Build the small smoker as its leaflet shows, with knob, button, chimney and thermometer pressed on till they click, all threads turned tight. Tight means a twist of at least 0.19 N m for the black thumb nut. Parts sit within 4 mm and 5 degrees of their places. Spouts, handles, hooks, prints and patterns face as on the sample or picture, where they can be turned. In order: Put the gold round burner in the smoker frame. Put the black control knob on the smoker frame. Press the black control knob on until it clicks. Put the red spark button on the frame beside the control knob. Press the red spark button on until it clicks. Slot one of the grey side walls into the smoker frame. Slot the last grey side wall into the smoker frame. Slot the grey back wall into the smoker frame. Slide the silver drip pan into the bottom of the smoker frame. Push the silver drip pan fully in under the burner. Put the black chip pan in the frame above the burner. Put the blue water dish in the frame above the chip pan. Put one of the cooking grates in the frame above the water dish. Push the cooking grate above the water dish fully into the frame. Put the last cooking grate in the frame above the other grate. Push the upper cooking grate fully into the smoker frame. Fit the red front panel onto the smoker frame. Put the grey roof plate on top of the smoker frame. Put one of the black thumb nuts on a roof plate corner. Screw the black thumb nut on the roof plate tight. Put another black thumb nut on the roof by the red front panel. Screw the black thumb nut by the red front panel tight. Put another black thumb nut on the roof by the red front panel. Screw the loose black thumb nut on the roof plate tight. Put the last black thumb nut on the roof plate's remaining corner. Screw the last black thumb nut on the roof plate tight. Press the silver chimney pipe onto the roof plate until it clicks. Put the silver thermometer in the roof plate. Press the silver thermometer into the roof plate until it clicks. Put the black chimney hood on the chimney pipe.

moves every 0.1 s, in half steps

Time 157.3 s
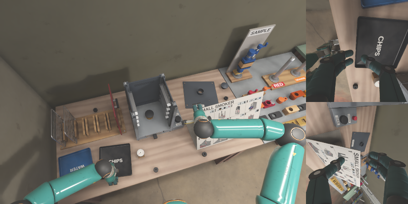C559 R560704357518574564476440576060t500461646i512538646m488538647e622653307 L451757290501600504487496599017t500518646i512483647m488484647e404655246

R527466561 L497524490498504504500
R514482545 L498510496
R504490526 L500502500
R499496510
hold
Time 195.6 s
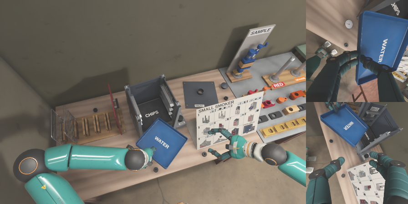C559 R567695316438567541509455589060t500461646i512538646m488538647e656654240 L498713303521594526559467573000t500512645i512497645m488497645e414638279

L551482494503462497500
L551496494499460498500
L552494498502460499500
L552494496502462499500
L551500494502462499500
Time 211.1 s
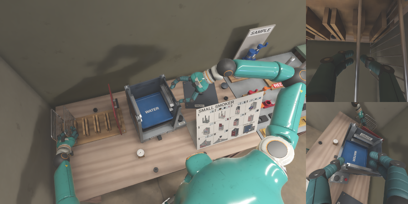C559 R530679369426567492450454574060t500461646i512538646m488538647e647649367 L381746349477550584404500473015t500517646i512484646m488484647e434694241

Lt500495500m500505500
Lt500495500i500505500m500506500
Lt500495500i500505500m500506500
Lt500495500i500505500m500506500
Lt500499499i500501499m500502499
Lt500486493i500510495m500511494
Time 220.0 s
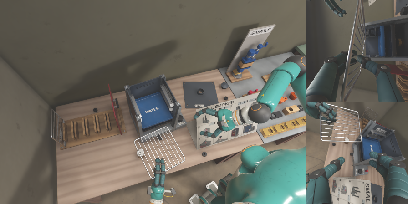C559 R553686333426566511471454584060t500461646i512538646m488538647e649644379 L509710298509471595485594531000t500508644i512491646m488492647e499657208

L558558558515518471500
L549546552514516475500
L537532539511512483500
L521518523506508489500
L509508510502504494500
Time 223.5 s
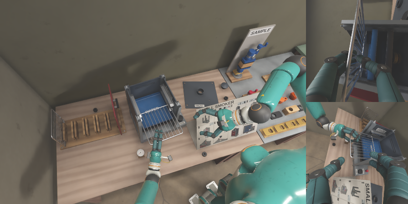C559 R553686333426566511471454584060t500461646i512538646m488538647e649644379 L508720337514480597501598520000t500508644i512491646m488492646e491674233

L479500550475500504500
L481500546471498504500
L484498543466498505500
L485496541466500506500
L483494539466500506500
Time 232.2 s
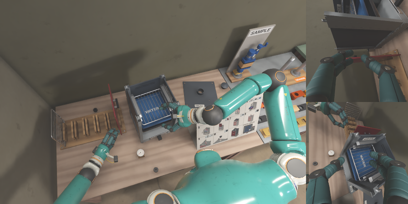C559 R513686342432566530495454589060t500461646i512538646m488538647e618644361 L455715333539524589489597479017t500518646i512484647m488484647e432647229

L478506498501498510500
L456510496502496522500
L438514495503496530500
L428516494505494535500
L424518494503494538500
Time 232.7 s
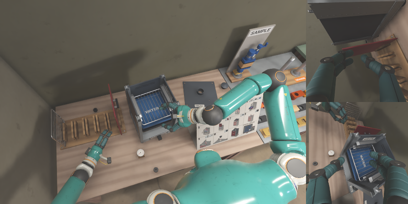C559 R513686342432566530495454589060t500461646i512538646m488538647e618644361 L442718332530528591470594481017t500518646i512484647m488484647e432647228

L424520494501494538500
L424518494501496538500
L424520494501496538500
L424518496499496538500
L424520496497496538500
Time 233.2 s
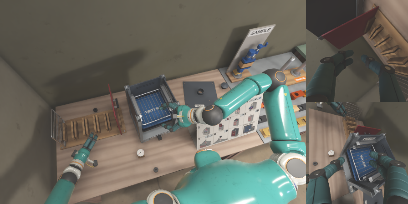C559 R513686342432566530495454589060t500461646i512538646m488538647e618644361 L422723330515536592440577479017t500518646i512484647m488484647e432647229

L424518496497498538500
L424518494497498538500
L424518494495498538500
L426520494493498538500
L424518496493498538500
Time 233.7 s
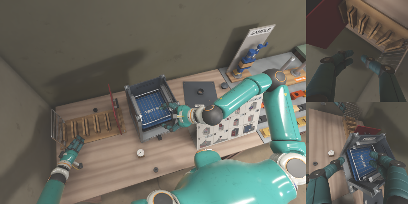C559 R513686342432566530495454589060t500461646i512538646m488538647e618644361 L401729329500543590418551476017t500518646i512484647m488484647e430650233

L424518496491498537500
L424518496491500537500
L424518494489500537500
L424518494489500537500
L428518496489500535500
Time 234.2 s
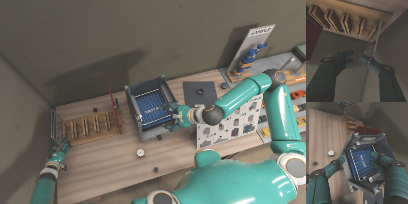C559 R513686342432566530495454589060t500461646i512538646m488538647e618644361 L380734328485548586405518473017t500518646i512484647m488484647e428654239

L438516497490500529500e496514528
L452510498492500521500
L474504500495500514500
L490506497
hold
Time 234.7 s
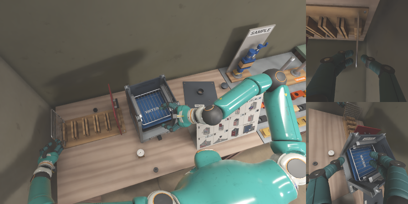C559 R513686342432566530495454589060t500461646i512538646m488538647e619644361 L369737327477550583404500473017t500518646i512484647m488484647e427657244

hold
hold
hold
hold
L496512518
L491522533500498500500
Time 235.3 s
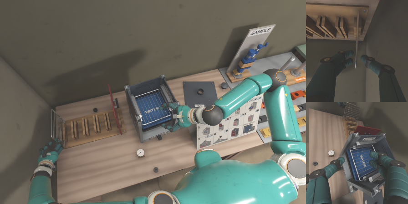C559 R513686342431566530495454589060t500461646i512538646m488538647e619643361 L369738329476550583404500473017t500518646i512484647m488484647e427658245

L490528543
L489526541
L489524541
L489522537
L491520535
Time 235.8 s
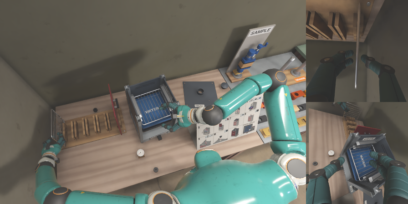C559 R513686342432566530495454589060t500461646i512538646m488538647e619643361 L366744339476550583404500472017t500518646i512484647m488484647e426667256

L491518531
L495512518
hold
L500500500
Lt500495500i500505500m500505500
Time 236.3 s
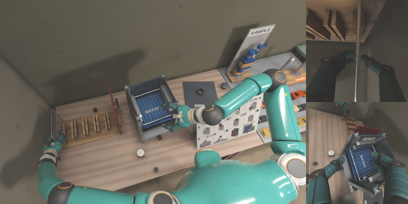C559 R513686342432566530495454589060t500461646i512538646m488538647e619643361 L365746343476550583404500472017t500518646i512484647m488484647e427671260

Lt500494500
L500500500t500494500i500506500m500506500
Lt500494500i500506500m500506500
Lt500494500i500506500m500506500
Lt500499500i500503500m500506500
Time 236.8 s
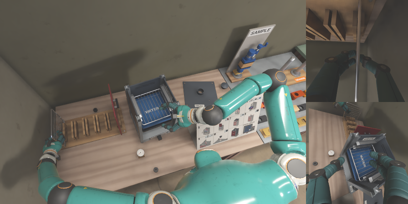C559 R513686342432566530495454589060t500461646i512538646m488538647e619643361 L365746343476550583404500472003t500511647i512491648m488491648e427671260

Lt500487493i500510495m500510495
Lt500474484i500520489m500519489
Lt500466476i500526484m500525484
hold
Lt500468478i500526485m500526485
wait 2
R486492503500496500500 L500484500
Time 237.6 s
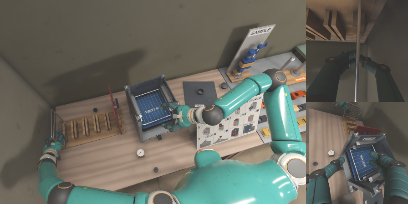C559 R513686342432566530495454589060t500461646i512538646m488538647e619643361 L365747343476550583404500472000t500508645i512492646m488492646e427671260

R469482505500490500500 L500468500
R451472510500482500500 L498454500
R439466513500478500500 L498448500
R433462514500476500500 L498444498
R437464513500478500500 L500446500e501462488
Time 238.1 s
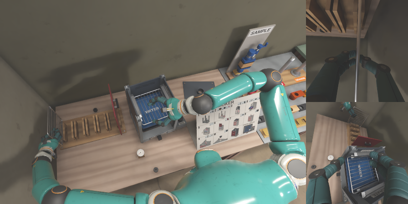C559 R500679345428567519480454587060t500461646i512538646m488538647e612642360 L365735343476550583404500472000t500508645i512492646m488492646e427662256

R451472510500482500500 L500458500
R467482507500488500500 L502468500
R484490505500494502500 L500480500
R494494501 L500490500
hold
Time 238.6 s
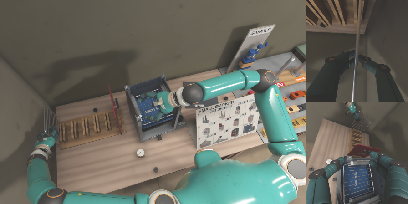C559 R492674347426567512472454584060t500461646i512538646m488538647e607642359 L365728343476550583404500472000t500508645i512492646m488492646e427657254

L500498500
hold
L500498500
hold
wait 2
B499497500
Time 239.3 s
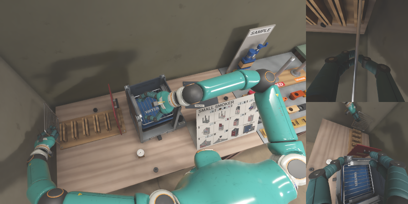C559 R492674347426567512472454584060t500461646i512538646m488538647e607642359 L365728343476550583404500472000t500508645i512492646m488492646e427657254

B496492500
B493487500
B491483500
B488478500
B486474500
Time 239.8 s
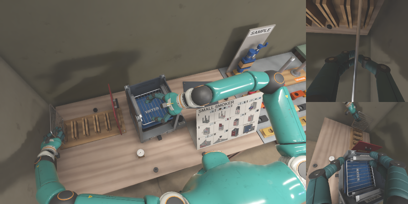C559 R501674345426567512472454584060t500461646i512538646m488538647e615642358 L374728341476550583404500472000t500508645i512492646m488492646e435657253

B484470500
B483467501
B482465501
B481464500
B481463500
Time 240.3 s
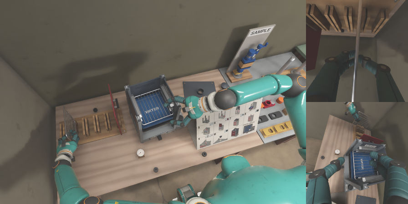C559 R519674341426567512472454584060t500461646i512538646m488538647e634642354 L392728337476550583404500472000t500508645i512492646m488492646e455657248

B481463500
R500500500 B481463500
B481465500
B482467501
B484470501
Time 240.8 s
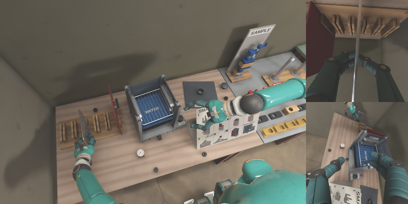C559 R543674336426566512472454584060t500461646i512538646m488538647e655642350 L416727332475550583404500472000t500508645i512492646m488492646e476657244

B486473500
B488477500
B491482500
B493487500
B496492500
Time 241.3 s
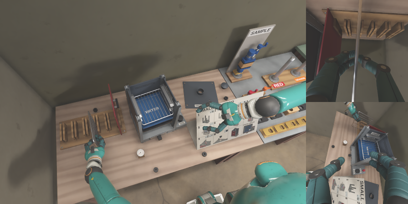C559 R554674334426566512472454584060t500461646i512538646m488538647e668642347 L427727330475550583404500472000t500508645i512492646m488492646e489657241

B498496500
hold
hold
hold
hold
hold
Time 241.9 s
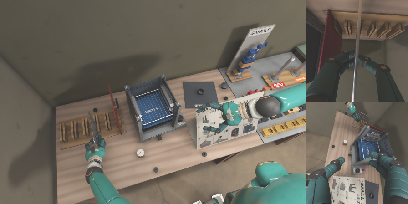C559 R554674334426567512472454584060t500461646i512538646m488538647e669642347 L427728330475550583404500472000t500508645i512492646m488492646e490657241

L514500481507498493500
L528498460513496485500t500469479m500527484
L539496441520496480500
L550492434524496474500
L558492431525496470500
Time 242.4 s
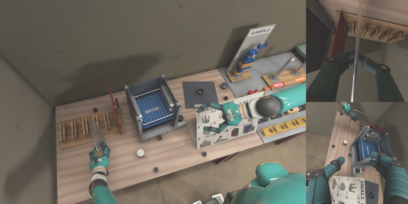C559 R554674334426566512472454584060t500461646i512538646m488538647e669642347 L434727321479544587406514470000t500508645i512492646m488492646e491655229

L562490435525496470500
L566488439525498470500
L567486442525498468500
L571484446523500468500
L572482452523502468500
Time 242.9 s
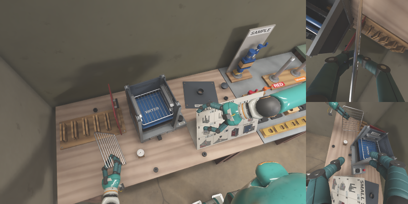C559 R554674334426566512472454584060t500461646i512538646m488538647e669642347 L453723303487527595417550474000t500508645i512492646m488492646e495648216

L576480456523502468500
L578478461521504468500
L577474465521504468500
L579474469521506466500e514490473
L580472475521508466500
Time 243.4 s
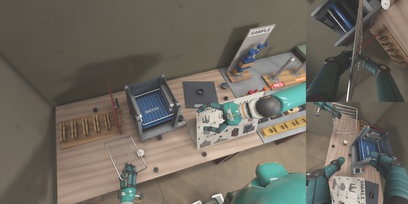C559 R554674334426566512472454584060t500461646i512538646m488538647e669642347 L472718293494513599434574486000t500508645i512492646m488492646e499644208

L582470481521508468500
L583470487519508468500
L583472495517510467500t500470480m500528483
L584474507517512467500
L583478517517512465500
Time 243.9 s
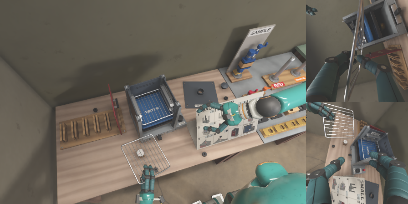C559 R554674334426566512472454584060t500461646i512538646m488538647e669643347 L497709290503495600462592506000t500508644i512492646m488492647e500642206

L579484533517514465500
L572490544517514467500
L565496558517514469500
L559502563515516469500
L545504554512514475500
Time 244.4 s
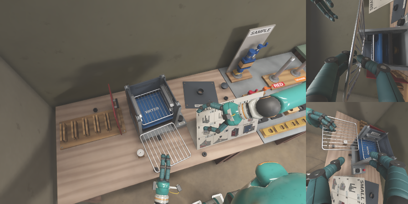C559 R554674334426567512472454584060t500461646i512538646m488538647e669643347 L516706303512478597494597523000t500508644i512492647m488492647e493651219

L529504541508510483500
L514500523505506490500
L505500508502502496500t500470482i500527484
hold
hold
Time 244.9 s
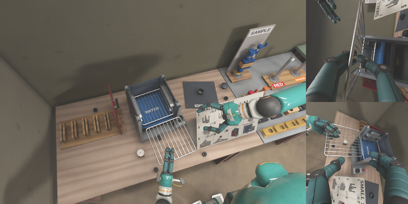C559 R554674334426566512472454584060t500461646i512538646m488538647e669643347 L520707308514473595503596527000t500508645i512492647m488492647e491656225

hold
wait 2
L495498512496500500500
L490498521494500501500
L488498527494500501500
L488500527494500499500
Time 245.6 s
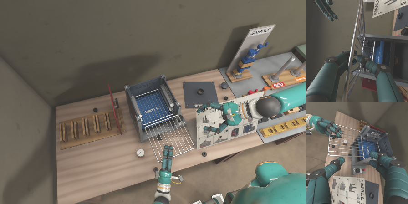C559 R554674334426566512472454584060t500461646i512538646m488538647e669643347 L518707311514476596503597523000t500508645i512492647m488492647e491655224

L487500529
L487500533
L487500537
L485500539
L487500535
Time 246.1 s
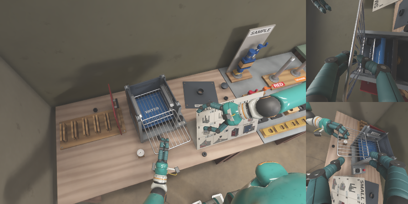C559 R554674334426567512472454584060t500461646i512538646m488538647e669643347 L514707321514478597503598521000t500508645i512492647m488492647e491656228

L489500529
L492500517
L497500508
hold
hold
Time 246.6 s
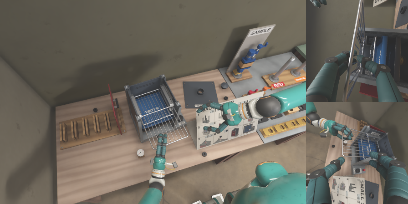C559 R554674334426566512472454584060t500461646i512538646m488538647e669643347 L513707326514478597503598521000t500508645i512492647m488492647e490657231

hold
Lt500471482i500528483m500528482
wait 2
L492500517
L487502535
L482502547496502502500
L480502550492502503500
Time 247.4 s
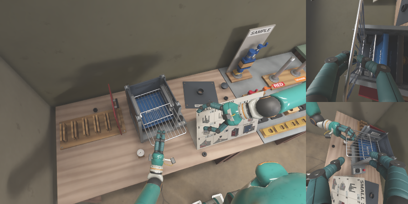C559 R554674334426567512472454584060t500461646i512538646m488538647e669643347 L511708330515479597503598521000t500508645i512492647m488492647e490658234

L480500550486500503500
L482500549480498504500
L482498547475498506500
L482498543471500506500
L482498543465500505500
